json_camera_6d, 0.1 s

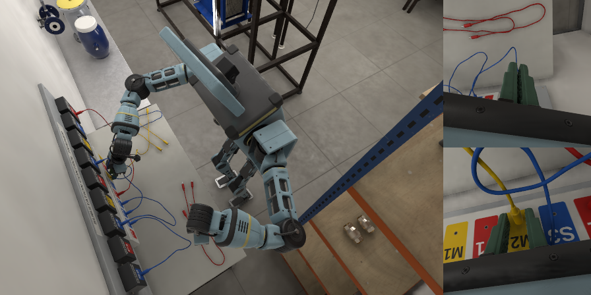R -524 131 1282, -45 64 62, 51 76 -41, 24. L -75 305 959, -6 47 88, 11 88 -47, 3. Base. Camera 2128, -1 -47 -88
{"right": {"position": [-0.524, 0.131, 1.282], "rotation": [0.732, -0.136, 0.668, 0.511, 0.758, -0.405], "gripper": 0.024}, "left": {"position": [-0.075, 0.305, 0.959], "rotation": [0.992, -0.070, 0.101, 0.109, 0.878, -0.467], "gripper": 0.003}, "base": [0.000, 0.000, 0.000]}

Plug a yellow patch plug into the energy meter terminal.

{"right": {"position": [-0.523, 0.132, 1.282], "rotation": [0.726, -0.132, 0.674, 0.513, 0.757, -0.404], "gripper": 0.025}, "left": {"position": [-0.074, 0.305, 0.959], "rotation": [0.992, -0.070, 0.101, 0.109, 0.878, -0.467], "gripper": 0.007}, "base": [0.000, 0.000, 0.000]}
